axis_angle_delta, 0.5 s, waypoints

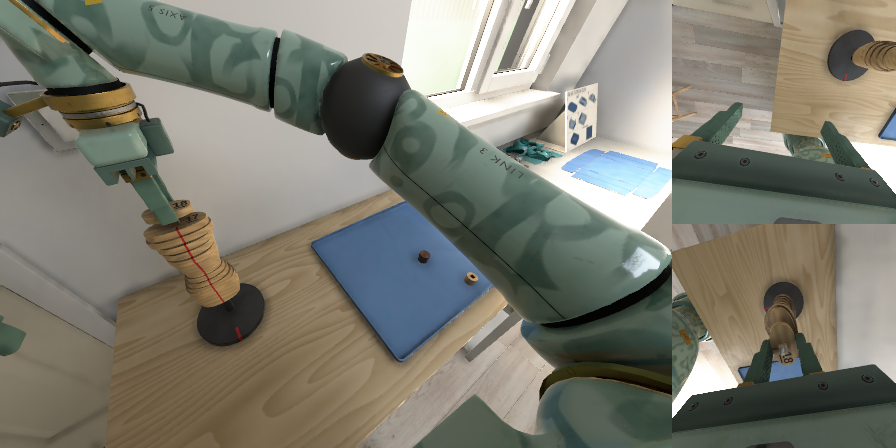R 538 58 319, 0 0 -100, 100 9 0, 33. L 414 256 298, 0 0 -100, 0 -100 0, 110. Base. Head -28 42. Camera 194 -39 519, 66 -35 -67, -47 -88 0

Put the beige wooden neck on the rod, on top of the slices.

right position: 0.0 0.0 -1.7; gripper: 4.8
left position: 0.0 0.0 0.0
base: 0.0 0.0 0.0
